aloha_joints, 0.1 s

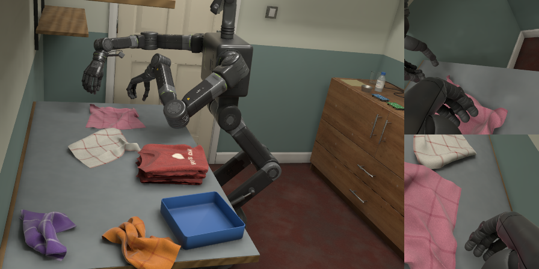R joints 85 28 -83 68 101 -57 -32, 598 -80 96, 1 0 -100, 41 91 0, 34, tips 15 22 124, 21 72 125, 4 72 125, -12 72 122, -28 74 109. L joints 55 20 -59 122 37 -92 40, 396 -20 92, 0 0 -100, -80 60 0, 34, tips 15 -22 124, 21 -71 125, 4 -72 125, -13 -71 122, -28 -73 110. Torso joints 274. Base. Camera 636 1921 784, -26 -88 -40, -96 23 13
[0.959, 0.353, -1.036, 2.130, 0.652, -1.614, 0.705, 0.36, 0.015, -0.022, 0.124, 0.021, -0.071, 0.125, 0.004, -0.072, 0.125, -0.013, -0.071, 0.122, -0.028, -0.073, 0.110, 1.490, 0.490, -1.456, 1.192, 1.758, -0.998, -0.553, 0.36, 0.015, 0.022, 0.124, 0.021, 0.072, 0.125, 0.004, 0.072, 0.125, -0.012, 0.072, 0.122, -0.028, 0.074, 0.109, 0.274, 0.000, 0.000, 0.000]

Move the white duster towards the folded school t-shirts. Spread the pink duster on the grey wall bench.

[0.953, 0.324, -1.062, 2.059, 0.643, -1.549, 0.652, 0.30, 0.015, -0.025, 0.124, 0.021, -0.069, 0.125, 0.004, -0.070, 0.125, -0.013, -0.069, 0.122, -0.028, -0.072, 0.110, 1.490, 0.489, -1.456, 1.192, 1.758, -0.998, -0.554, 0.36, 0.015, 0.022, 0.124, 0.021, 0.072, 0.126, 0.004, 0.072, 0.125, -0.012, 0.072, 0.122, -0.028, 0.074, 0.109, 0.274, 0.000, 0.000, 0.000]
